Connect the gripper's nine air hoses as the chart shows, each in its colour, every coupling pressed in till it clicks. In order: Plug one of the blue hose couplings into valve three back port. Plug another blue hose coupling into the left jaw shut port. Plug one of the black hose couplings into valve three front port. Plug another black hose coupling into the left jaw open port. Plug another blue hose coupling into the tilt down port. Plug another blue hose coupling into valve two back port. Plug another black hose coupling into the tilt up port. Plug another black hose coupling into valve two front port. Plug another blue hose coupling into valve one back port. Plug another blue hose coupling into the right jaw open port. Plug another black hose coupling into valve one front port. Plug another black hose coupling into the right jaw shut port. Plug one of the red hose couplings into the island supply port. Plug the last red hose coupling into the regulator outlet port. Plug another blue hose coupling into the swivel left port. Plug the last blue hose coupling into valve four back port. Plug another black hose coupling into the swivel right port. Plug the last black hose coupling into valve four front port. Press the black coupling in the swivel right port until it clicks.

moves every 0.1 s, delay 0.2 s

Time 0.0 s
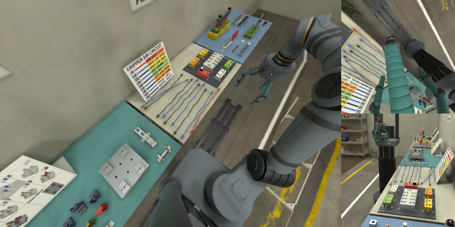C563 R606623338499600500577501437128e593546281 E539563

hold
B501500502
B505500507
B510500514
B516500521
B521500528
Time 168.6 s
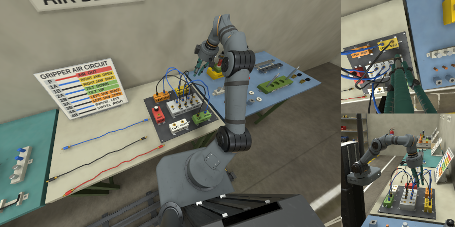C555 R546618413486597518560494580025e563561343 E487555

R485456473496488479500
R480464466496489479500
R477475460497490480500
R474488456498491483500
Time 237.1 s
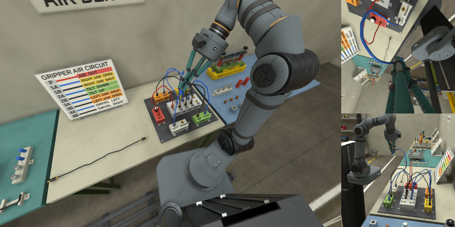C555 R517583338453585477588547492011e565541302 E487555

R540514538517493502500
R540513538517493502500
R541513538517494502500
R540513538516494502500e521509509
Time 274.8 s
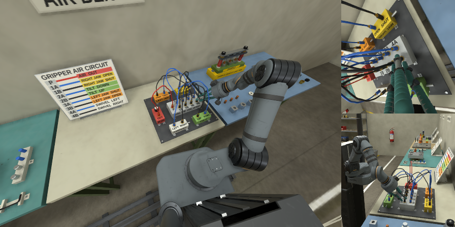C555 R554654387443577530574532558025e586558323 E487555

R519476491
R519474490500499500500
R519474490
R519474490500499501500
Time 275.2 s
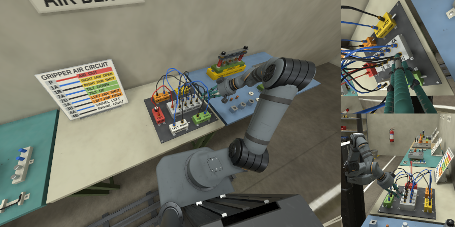C555 R561645383444577530575532558025e587555317 E487555

R519474490
R519474490500498500500
R519476488499496501500
R519480483498494502500
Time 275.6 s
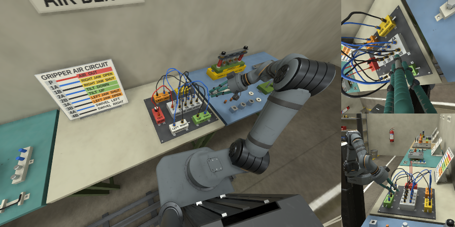C555 R569634379443577529574532559025e590551310 E487555

R518487475495489503500
R516495466493482504500
R514503461491477505500
R512507458490475506500
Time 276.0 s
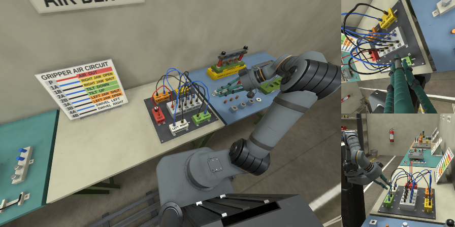C555 R577626369438576519565537567025e594551307 E487555

R506509459491477506500
R496511462493481505500
R483512468496487503500
R471514475499494501500e488494487
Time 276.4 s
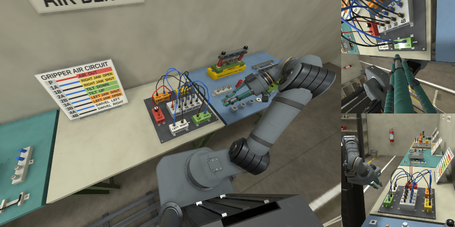C555 R581629352431572489538549578025e601557313 E487555

R461515482503501500500e482486479
R454516488506507499500e476478474
R449516494508511498500
R447515497508513497500
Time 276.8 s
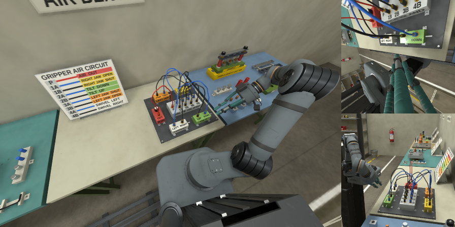C555 R568635342431571486533549581025e596555309 E487555

R449515497508513497500
R452517499507511498500
R457520501506508498500
R463522503504505499500
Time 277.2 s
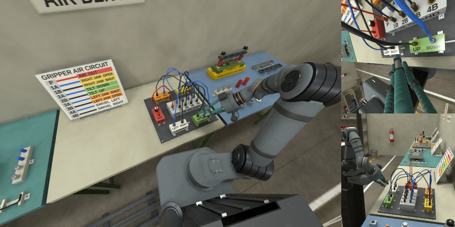C555 R545642341433574506549538579025e585547298 E487555

R471520502
R479517502
R487512502
hold
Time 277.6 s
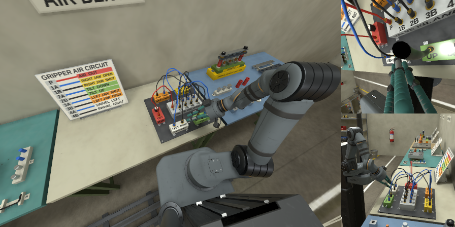C555 R531651342434574513554534577025e578546299 E487555

hold
hold
hold
hold
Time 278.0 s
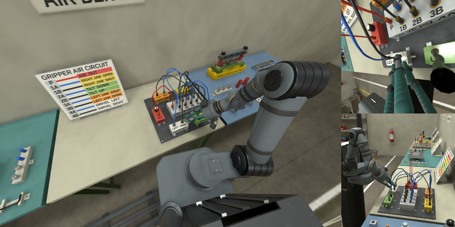C555 R528653342434574514554534577025e576548303 E487555

R496502501500500498500
R493505502500500497500
R490506503499501497500
R491506502499501498500
R492506502499500498500
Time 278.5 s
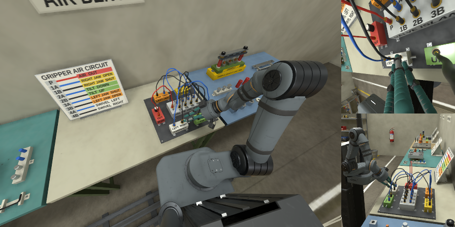C555 R527654342435575514555533577025e575547303 E487555

R493505501500500498500
R495503501500500498500
hold
hold
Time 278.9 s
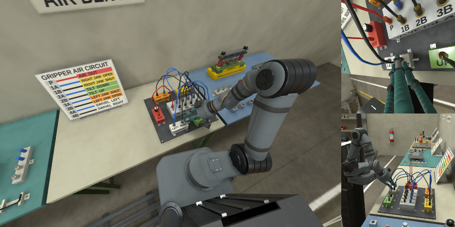C555 R523657343438578513556532576025e572548305 E487555

hold
R500500501500500500475
hold
R500500500
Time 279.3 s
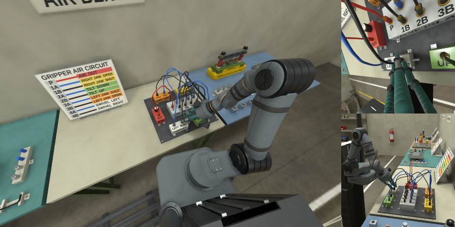C555 R523657343439578513557532576025e571548305 E487555

hold
hold
hold
hold
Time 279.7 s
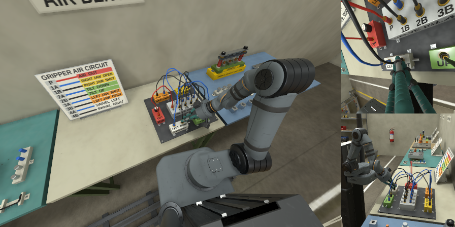C555 R523657343439578513557532576012e571548306 E487555

hold
hold
hold
hold
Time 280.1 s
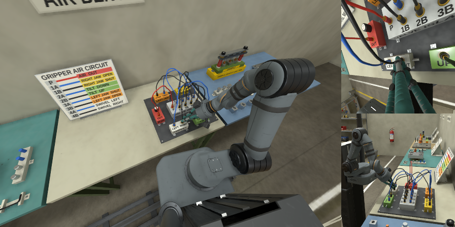C555 R523657343439578513557532576011e571548305 E487555

R500499500501500499500
R500500500
R500501500
hold
hold
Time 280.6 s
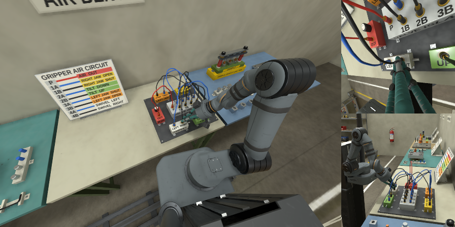C555 R523657343440579513557530576011e571547305 E487555

R500503500
R499505500500500499500
R499509501
R499512501499500498500
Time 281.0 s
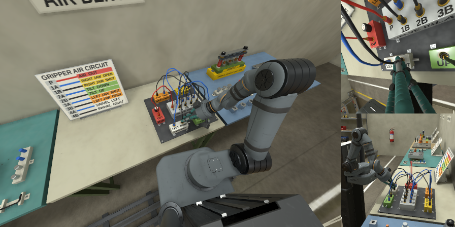C555 R523657343440579513557531576011e571548305 E487555

R499513501
R498512500
R499508500
R500504500499499498500
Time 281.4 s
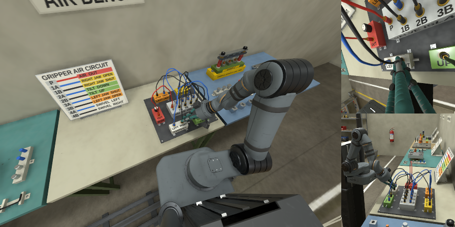C555 R523657344439578514557531576011e571548307 E487555

hold
hold
R500503500500500499500
hold
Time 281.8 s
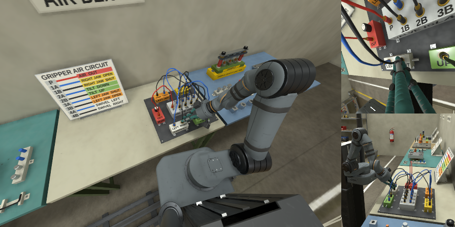C555 R523657343439578513557531576011e571548305 E487555

hold
R500501500
R499500500
R499498500
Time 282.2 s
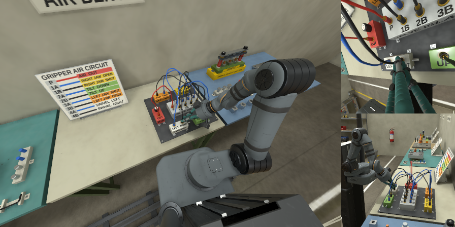C555 R523657343439578513557531576011e571548305 E487555

hold
R500498500
hold
hold
